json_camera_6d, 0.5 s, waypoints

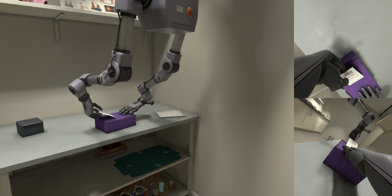R -110 150 1391, -27 96 -4, -68 -22 -70, 29, tips 55 104 75, 30 142 98, 5 153 102, -20 144 98, -44 122 85. L -293 86 1217, 69 24 69, 26 -96 7, 14, tips 14 -32 124, 22 -62 125, 5 -59 123, -11 -40 65, -27 -38 60. Base. Camera 461, 0 -98 -21
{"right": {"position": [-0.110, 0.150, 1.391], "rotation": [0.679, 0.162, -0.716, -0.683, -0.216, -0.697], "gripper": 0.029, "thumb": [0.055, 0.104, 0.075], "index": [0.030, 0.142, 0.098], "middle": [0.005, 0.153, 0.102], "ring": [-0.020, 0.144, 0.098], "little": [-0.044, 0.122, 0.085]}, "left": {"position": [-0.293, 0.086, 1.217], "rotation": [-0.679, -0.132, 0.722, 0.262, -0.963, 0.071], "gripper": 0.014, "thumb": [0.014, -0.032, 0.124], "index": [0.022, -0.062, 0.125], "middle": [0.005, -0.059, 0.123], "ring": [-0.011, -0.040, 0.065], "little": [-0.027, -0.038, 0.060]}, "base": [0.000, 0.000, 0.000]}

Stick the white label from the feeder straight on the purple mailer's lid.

{"right": {"position": [-0.106, 0.155, 1.393], "rotation": [0.677, 0.154, -0.720, -0.695, -0.186, -0.694], "gripper": 0.014, "thumb": [0.055, 0.104, 0.075], "index": [0.030, 0.142, 0.098], "middle": [0.005, 0.144, 0.111], "ring": [-0.020, 0.141, 0.102], "little": [-0.044, 0.122, 0.086]}, "left": {"position": [-0.326, 0.092, 1.185], "rotation": [-0.679, -0.145, 0.719, 0.250, -0.967, 0.040], "gripper": 0.015, "thumb": [0.015, -0.032, 0.124], "index": [0.022, -0.062, 0.125], "middle": [0.005, -0.061, 0.124], "ring": [-0.012, -0.041, 0.065], "little": [-0.027, -0.038, 0.059]}, "base": [0.000, 0.000, 0.000]}
